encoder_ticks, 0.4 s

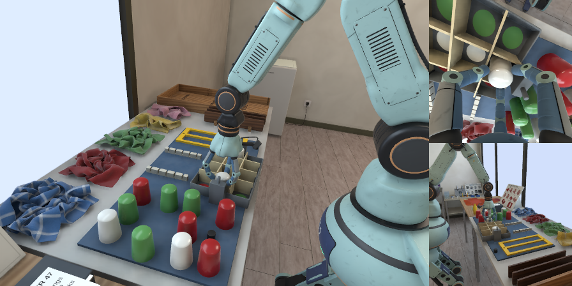R joints 9 21 124 3 27 -92, 372 -61 882, 0 0 -100, 17 98 0, 45, tips 0 -31 146, 27 15 146, -27 15 146. Torso joints 271. Base. Camera 265 562 1331, 20 -86 -47, -96 -26 8
2150,2285,3464,2084,2350,1006,45,0,-31,146,27,15,146,-27,15,146,271,0,0,2048

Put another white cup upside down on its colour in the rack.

2150,2276,3464,2083,2360,1007,52,0,-33,146,30,17,146,-29,17,146,271,0,0,2048
